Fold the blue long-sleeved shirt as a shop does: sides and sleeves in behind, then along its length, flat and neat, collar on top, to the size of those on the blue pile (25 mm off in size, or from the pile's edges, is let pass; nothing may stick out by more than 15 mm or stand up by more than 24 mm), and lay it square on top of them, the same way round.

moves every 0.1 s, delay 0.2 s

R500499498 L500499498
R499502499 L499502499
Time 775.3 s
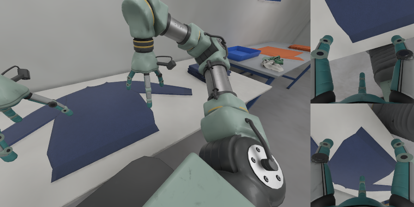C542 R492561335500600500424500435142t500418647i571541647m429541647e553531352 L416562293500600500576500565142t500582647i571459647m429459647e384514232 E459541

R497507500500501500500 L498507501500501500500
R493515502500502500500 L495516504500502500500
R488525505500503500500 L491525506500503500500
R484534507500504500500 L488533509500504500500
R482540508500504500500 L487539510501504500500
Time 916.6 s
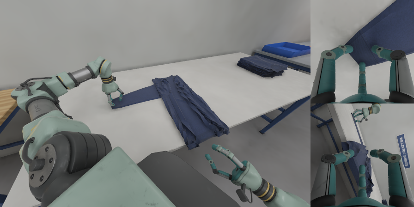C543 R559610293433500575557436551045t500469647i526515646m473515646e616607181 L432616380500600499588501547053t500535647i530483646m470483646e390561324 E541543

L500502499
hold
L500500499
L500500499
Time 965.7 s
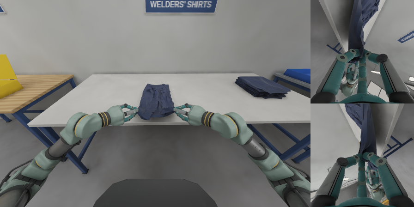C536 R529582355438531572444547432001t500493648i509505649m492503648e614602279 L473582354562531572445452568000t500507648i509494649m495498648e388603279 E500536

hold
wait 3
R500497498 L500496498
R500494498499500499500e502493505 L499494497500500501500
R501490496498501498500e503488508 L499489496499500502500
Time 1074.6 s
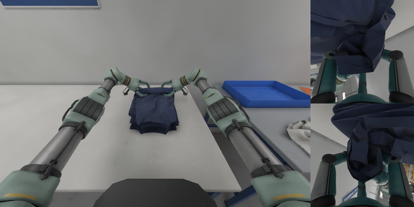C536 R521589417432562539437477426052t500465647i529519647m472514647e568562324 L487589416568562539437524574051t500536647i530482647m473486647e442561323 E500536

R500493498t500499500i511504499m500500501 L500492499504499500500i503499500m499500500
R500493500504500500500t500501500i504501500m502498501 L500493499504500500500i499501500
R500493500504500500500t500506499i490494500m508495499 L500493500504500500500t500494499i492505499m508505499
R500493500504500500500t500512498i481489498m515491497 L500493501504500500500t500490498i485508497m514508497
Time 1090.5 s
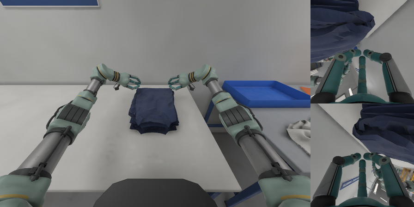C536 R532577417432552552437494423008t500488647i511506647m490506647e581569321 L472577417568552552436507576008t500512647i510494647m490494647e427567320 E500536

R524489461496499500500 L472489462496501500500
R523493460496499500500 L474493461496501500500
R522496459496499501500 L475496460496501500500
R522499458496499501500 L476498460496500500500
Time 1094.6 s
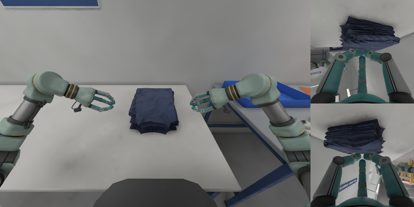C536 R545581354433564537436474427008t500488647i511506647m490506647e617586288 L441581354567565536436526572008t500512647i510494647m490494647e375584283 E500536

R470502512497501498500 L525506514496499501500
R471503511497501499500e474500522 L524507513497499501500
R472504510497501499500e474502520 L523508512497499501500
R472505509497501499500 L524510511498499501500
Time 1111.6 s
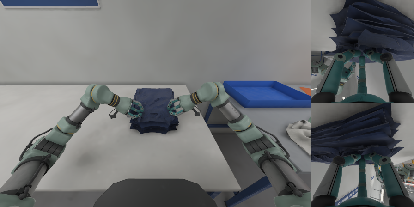C535 R520599366436569532434471431009t500488647i511507647m490506647e597594302 L474600362564569533433530568008t500512646i510493647m490494647e395595298 E500536

L499500502
Ri500499500 Lt500502501i502502500
hold
Rt500499501i500499501
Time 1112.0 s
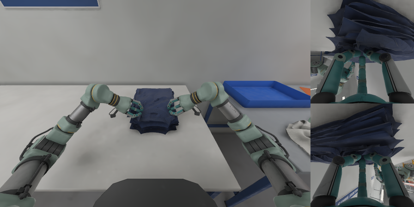C535 R520599367436569532434471431009t500487646i511507646m490506647e597593302 L474600363564569533433530568008t500511647i510493647m490494647e395594299 E500536

Li502503501
Ri500498501 Lt500503501
hold
Li502503500
Ri501499500 Lt500503500
hold
R500500502 L499500502
R500500503t500500501 L500500503i503502500
R500500504i502499499 L500500504
R500499504 L500500504t500502501
R499497503t500499500i502499500 L500497503
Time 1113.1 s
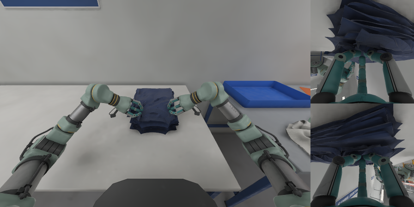C535 R520599367436569532434471431008t500488647i510506647m490506647e597593302 L474600364564569533433530568008t500513646i510494647m490494647e396594299 E500536

R499495502 L500495501
R499493501 L500493500
R500491500 L500491499t500501501
R500485498t500499500 L499486499
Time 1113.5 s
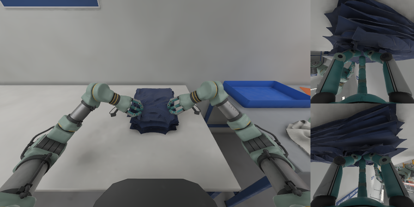C535 R520598368436569532434471431008t500489647i511506646m490506647e596593303 L474599365564569533433530568009t500513646i511495646m490494647e396594299 E500536

R501480497 L499481498t500499500i500500501
R501476497t500500499i499500500 L499477498t500498499i499499500
R503476496t500501500i499501500 L497477497i498498500
R509479493 L490479495
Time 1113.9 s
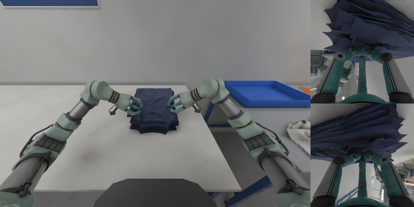C536 R520595368436570532434471431009t500487647i512505647m490506647e597590303 L473596364564569533433530568010t500514647i513496647m490494647e396591300 E500536

R516481490 L482482492
R521484488 L476485490
R523485487 L472487489
R524490486 L470491489
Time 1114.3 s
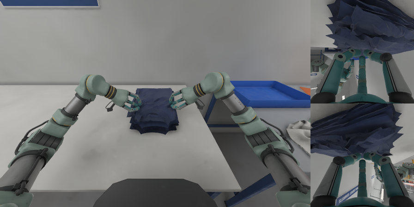C536 R522588366436569532434471431008t500488647i511506647m490506647e599586303 L471589363564569533433530568008t500512646i511494647m490494647e394587300 E500536

R526495486 L468496490
R528499486 L467500490
R528501485 L466501490
R528501485 L466502489
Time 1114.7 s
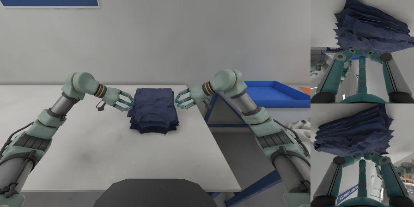C536 R530584363436569533434471431008t500488647i511506647m490506647e605584300 L461586360564569533433529568008t500512646i511494647m490494647e387585296 E500536

R528501485 L466501489
R529501486 L466501489
R527501487 L468501490
R519500490 L477500493
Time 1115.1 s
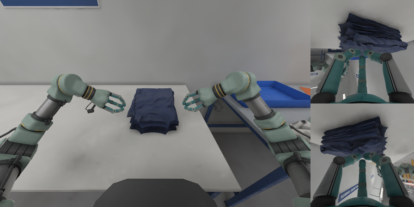C536 R540585358436569533434471431008t500488647i511506647m490506647e612585294 L450587357564569533433530568008t500512646i511494647m490494647e380585289 E500536

hold
hold
hold
hold
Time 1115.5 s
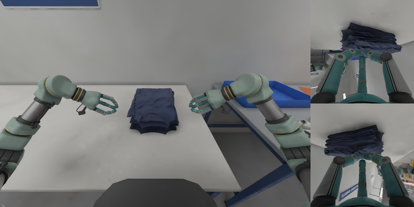C535 R547585355436569533434471431008t500488647i511506647m490506647e617585289 L442588355564569533433530568008t500512646i511494647m490494647e375585284 E500536

R500498499 Lt500501500m499500500
L500499500t500509500i508495500m492495500
L501499501500501500500t500517500i515491500m485491500
L501499503t500521500i521488500m479488500
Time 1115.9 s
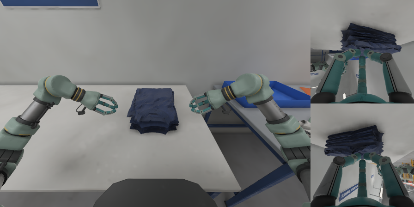C536 R547585355436569532434471431008t500488647i511506647m490506647e617585288 L442588355564569533433530568009t500513646i511494647m489494647e375585284 E500536

L502499505500502500500t500525500i524486500m476486500
L502499507500503500500t500520500i519489500m481489500
L503499509500504500500t500513500
L503499511500504500500
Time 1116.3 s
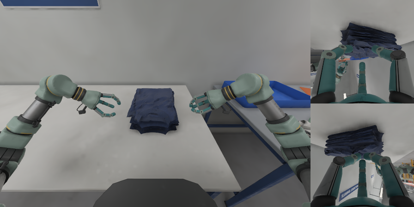C536 R547585355436569532434471431008t500488647i511506647m490506647e617585289 L442588356565569532434530569061t500539647i534481647m467481647e375584285 E500536

L504499511501504501500
L504500511501504501500
L504499511501504500500
L503500511500504500500
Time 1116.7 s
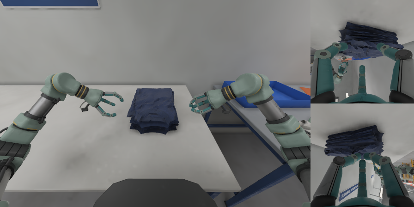C536 R547585355436569532434471431008t500488647i511506647m490506647e617585289 L443588360566570529438529572079t500548647i542476647m459476647e378583288 E500536

L503500510500504500500
L504500510500504500500
L504501509500504500500
L504501508500504500500
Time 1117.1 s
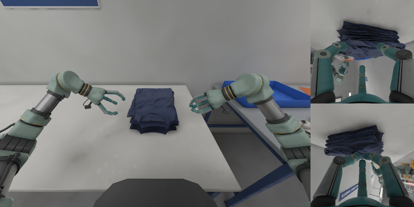C536 R547585355436569532434471431008t500488647i511506647m490506647e617585289 L444588364567570526441529575079t500548647i542476647m459476647e381582291 E500536

L503501508500504500500
L503501507500504500500
L503502506500504500500
L504502505501505500500
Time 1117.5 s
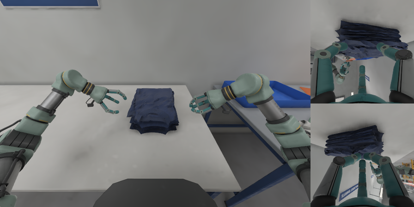C536 R547585355436569532434471431008t500488647i511506647m490506647e617585288 L445589367568570522445529578079t500548647i542476647m459476647e383580294 E500536

L504502505501505500500
L504502504500504500500
L504502503500504500500
L504502502500504500500
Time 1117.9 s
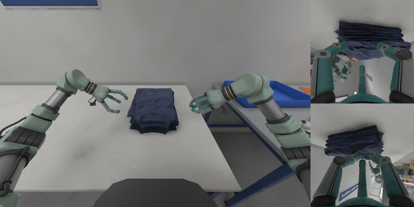C536 R547585355436569532434471431008t500488647i511506647m490506647e617585288 L447590369570569519449529581079t500548647i542476647m459476647e386579297 E500536

L504502501500504500500
L504503501
L504505500
L504507499
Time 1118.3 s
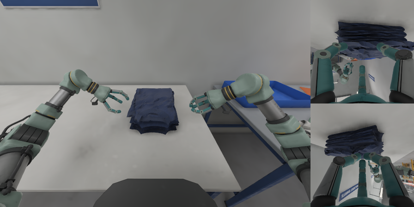C536 R547585355436569532434471431008t500488647i511506647m490506647e617585288 L448591370570569515453529583079t500548647i542476647m459476647e387579298 E500536

L504508499
L504508499
L504508499
L503508498
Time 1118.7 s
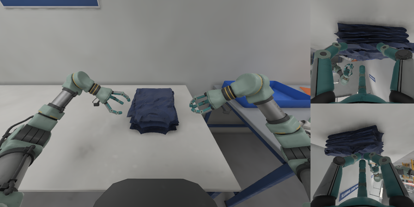C536 R547585355436569532434471431008t500488647i511506647m490506647e617585288 L449594370570569515453529583079t500548647i542476647m459476647e388580299 E500536

L502507498
L502505498
hold
L501501499
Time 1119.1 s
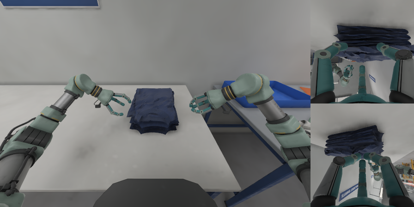C536 R547585355436569532434471431008t500488647i511506647m490506647e617585288 L450597370570569515453529583079t500548647i542476647m459476647e389582298 E500536

hold
hold
hold
hold
L502500499
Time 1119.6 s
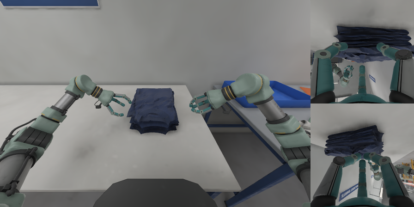C536 R547585355436569532434471431008t500488647i511506647m490506647e617585288 L450598370570569515453529583079t500548647i542476647m459476647e389582298 E500536

L504500499
L506501499
L507502499
L507502499
L507502498
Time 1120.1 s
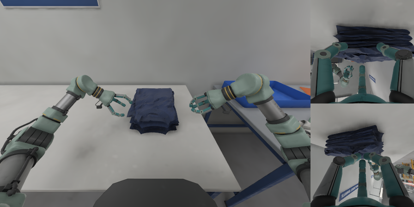C536 R547585355436569532434471431008t500488647i511506647m490506647e617585288 L452598370570569515453529583079t500548647i542476647m459476647e389583299 E500536

L507500498
L507499498e508504505
L507498499
L508498499
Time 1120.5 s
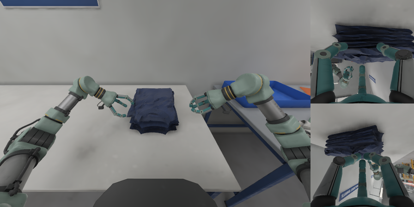C536 R547585355436569532434471431008t500488647i511506647m490506647e617585288 L454599370570570515453529583079t500548647i542476647m459476647e390584299 E500536

L507497499
L507496499
L506495499
L507495499
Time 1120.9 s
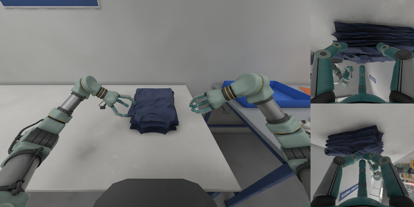C536 R547585355436569532434471431008t500488647i511506647m490506647e617585288 L456599370570570515453530583079t500548647i542476647m459476647e392585300 E500536

L506495499
L506495498
L506495498
L506496498
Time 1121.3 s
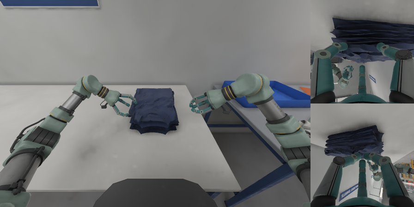C536 R547585355436569532434471431008t500488647i511506647m490506647e617585288 L459598370570570515453529583079t500548647i542476647m459476647e393584301 E500536

L506497499
L505498499
L505498499
L506498499
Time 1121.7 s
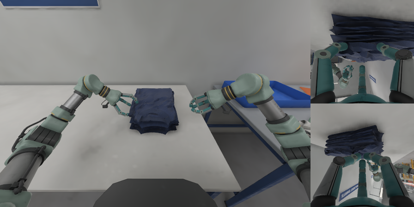C536 R547585355436569532434471431008t500488647i511506647m490506647e617585288 L461597370570569515453529583080t500548647i542476647m459476647e394584301 E500536

L506499499
L506499499
L506499498
L505499498
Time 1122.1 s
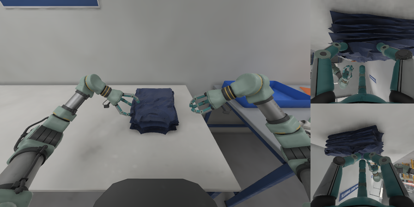C536 R547585355436569532434471431008t500488647i511506647m490506647e617585288 L462597370570569515453529583080t500548647i542476647m459476647e395584302 E500536

hold
hold
L501498499
hold
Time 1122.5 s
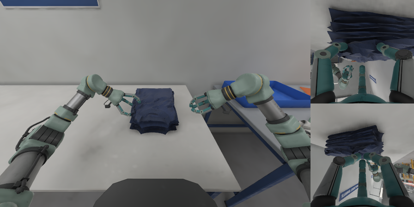C536 R547585355436569532434471431008t500488647i511506647m490506647e617585288 L464597370570570515453529583080t500548647i542476647m459476647e396584303 E500536

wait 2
L497499499
L495499499
L492499499
L492498499
L491498499
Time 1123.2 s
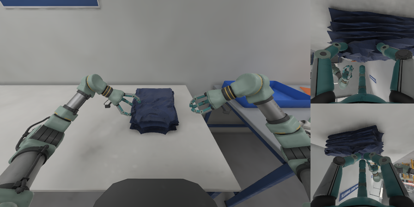C536 R547585355436569532434471431008t500488647i511506647m490506647e617585288 L464597370570570515453529583080t500548647i542476647m459476647e395584303 E500536

L491498499
L488498499
L486498499
L483498499
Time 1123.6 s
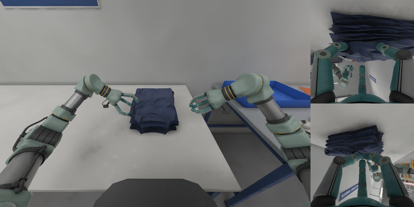C536 R547585355436569532434471431008t500488647i511506647m490506647e617585288 L461597370570569515453529583080t500548647i542476647m459476647e394584302 E500536

L483498499
L482498499
L482499499
L482499499
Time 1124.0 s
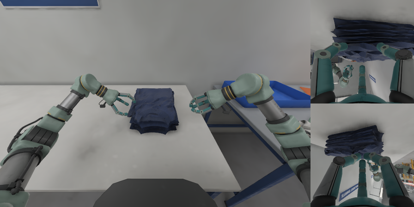C536 R547585355436569532434471431008t500488647i511506647m490506647e617585288 L456596370570569515453529583080t500548647i542476647m459476647e392583300 E500536

L484498499
L488498499
hold
hold
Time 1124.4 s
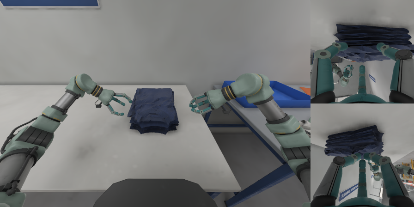C536 R547585355436569532434471431008t500488647i511506647m490506647e617585288 L450596370570569515453529583080t500548647i542476647m459476647e389582299 E500536

hold
hold
L502496499500501501500
L504493499500502501500
L508489499499504501500
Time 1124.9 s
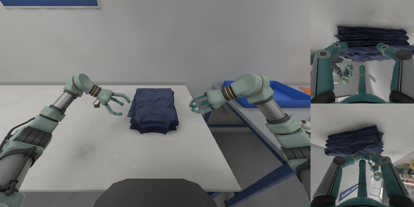C536 R547585355436569532434471431008t500488647i511506647m490506647e617585288 L449596370570569515453529583080t500548647i542476647m459476647e388581298 E500536

L512488499499505500500
L515487500499505500500
L516489500499505500500
L519492499
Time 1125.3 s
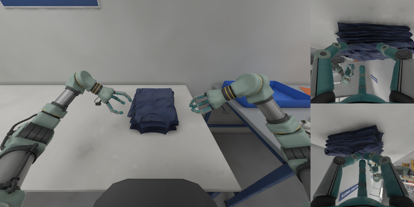C536 R547585355436569532434471431008t500488647i511506647m490506647e617585288 L451593370570570511457530585080t500548647i542476647m459476647e390579301 E500536

L520494499
L521496498
L520497498
L516501498
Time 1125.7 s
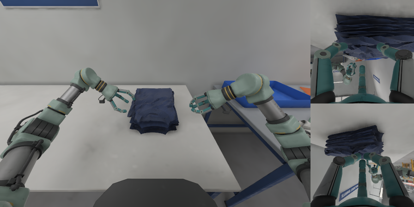C536 R547585355436569532434471431008t500488647i511506647m490506647e617585288 L457591370571570508460531586080t500548647i542476647m459476647e394577304 E500536

L512505499
L508508499
L504509499
hold
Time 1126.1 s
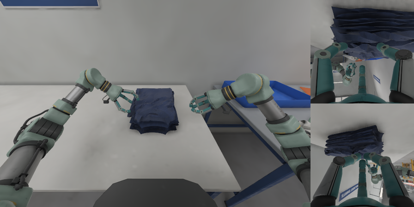C536 R547585355436569532434471431008t500488647i511506647m490506647e617585288 L463592370571570508460531586080t500548647i542476647m459476647e397578305 E500536

hold
hold
L500499498
hold
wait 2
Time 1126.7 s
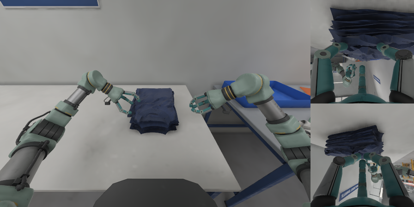C536 R547585355436569532434471431008t500488647i511506647m490506647e617585288 L464594370571570508460531586080t500548647i542476647m459476647e397579305 E500536

L499500499
L499501499
L499503499
L500503499
L500503499
L500502499
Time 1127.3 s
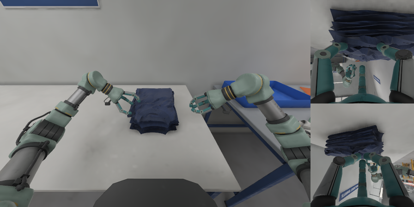C536 R547585355436569532434471431008t500488647i511506647m490506647e617585288 L463595370571570508460531586080t500548647i542476647m459476647e397580305 E500536

L500502499
L500502499
L500502499
L500503499
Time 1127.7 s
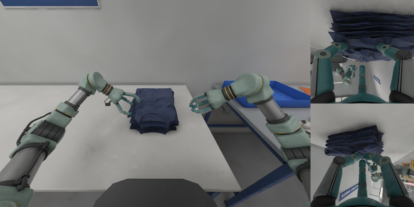C536 R547585355436569532434471431008t500488647i511506647m490506647e617585288 L463596371571570508460531586080t500548647i542476647m459476647e397580305 E500536

L500503499
hold
Lt500501500
L500499499i501501500
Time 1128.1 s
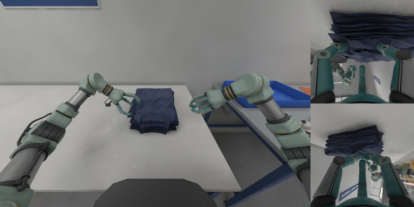C536 R547585355436569532434471431008t500488647i511506647m490506647e617585288 L463597371571570508460531586079t500548647i541475647m459476647e397581305 E500536

hold
hold
Li502502500
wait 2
L502499498500500500500
L504499498
L506499498
L506499499
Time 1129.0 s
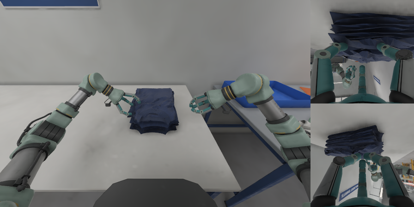C536 R547585355436569532434471431008t500488647i511506647m490506647e617585288 L464597371571570508460531586080t500548647i541476647m459476647e397581305 E500536

L507499499
L507499499i502499500
L507500499
L506500499
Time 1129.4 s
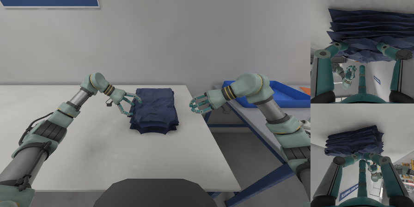C536 R547585355436569532434471431008t500488647i511506647m490506647e617585288 L465597371570571508460531586080t500548647i542477646m459476647e398581305 E500536

L506500499
L506499499t500499500
L507499499i501499501
L506499498
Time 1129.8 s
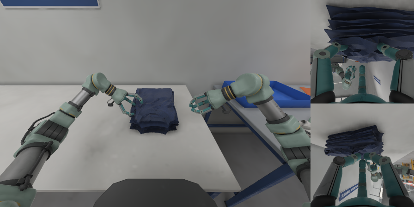C536 R547585355436569532434471431008t500488647i511506647m490506647e617585288 L467597371570570508460531586080t500548647i542477646m459476647e399581306 E500536

L505500498
hold
Li501499500
Li501499500
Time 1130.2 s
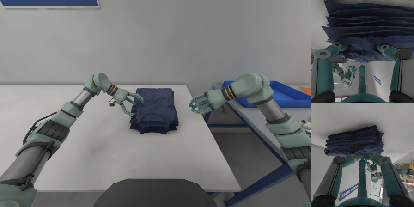C536 R547585355436569532434471431008t500488647i511506647m490506647e617585288 L469597371570571508460531586080t500548647i542476647m459476647e400581306 E500536

hold
L500499499
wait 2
L500497499t500501500
L500495499
L499493499
L499492499
L497490499
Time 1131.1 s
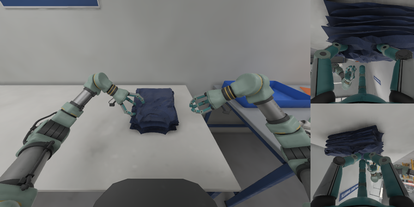C536 R547585355436569532434471431008t500488647i511506647m490506647e617585288 L469597371570571508460531586080t500548647i542476647m459476647e400581306 E500536

L496488499i499500500
L495486499
L494486499
L490487498
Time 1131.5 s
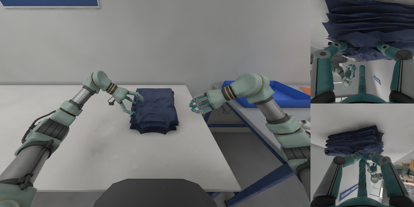C536 R547585355436569532434471431008t500488647i511506647m490506647e617585288 L469594371571570508460531586081t500548647i542476647m459476647e400580307 E500536

L487490497
L484491497
L483492497
L480494496
